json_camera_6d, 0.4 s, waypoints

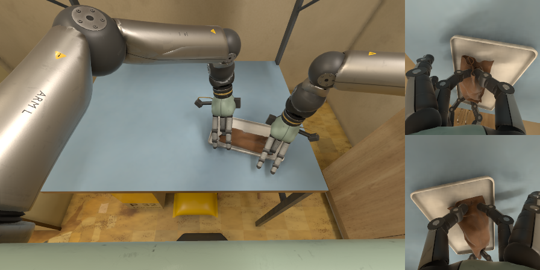R 240 38 645, -9 57 81, -39 73 -56, 16, tips 0 -18 145, 23 101 131, 0 16 147, -23 103 129. L 85 -16 663, 14 76 63, 28 -65 71, 0, tips 0 11 143, 23 -78 145, 0 -6 144, -23 -78 145. Base. Camera 576, 0 -57 -82
{"right": {"position": [0.240, 0.038, 0.645], "rotation": [0.916, 0.370, -0.154, -0.389, 0.731, -0.560], "gripper": 0.016, "thumb": [0.000, -0.018, 0.145], "index": [0.023, 0.101, 0.131], "middle": [0.000, 0.016, 0.147], "ring": [-0.023, 0.103, 0.129]}, "left": {"position": [0.085, -0.016, 0.663], "rotation": [-0.951, -0.073, 0.301, 0.275, -0.646, 0.712], "gripper": 0.000, "thumb": [0.000, 0.011, 0.143], "index": [0.023, -0.078, 0.145], "middle": [0.000, -0.006, 0.144], "ring": [-0.023, -0.078, 0.145]}, "base": [0.000, 0.000, 0.000]}

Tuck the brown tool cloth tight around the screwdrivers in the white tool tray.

{"right": {"position": [0.239, 0.040, 0.649], "rotation": [0.916, 0.370, -0.154, -0.389, 0.731, -0.560], "gripper": 0.017, "thumb": [0.000, -0.019, 0.145], "index": [0.023, 0.103, 0.128], "middle": [0.000, 0.015, 0.147], "ring": [-0.023, 0.102, 0.129]}, "left": {"position": [0.085, -0.016, 0.663], "rotation": [-0.951, -0.071, 0.301, 0.274, -0.645, 0.713], "gripper": 0.000, "thumb": [0.000, -0.012, 0.130], "index": [0.023, -0.078, 0.145], "middle": [0.000, 0.026, 0.123], "ring": [-0.023, -0.078, 0.145]}, "base": [0.000, 0.000, 0.000]}
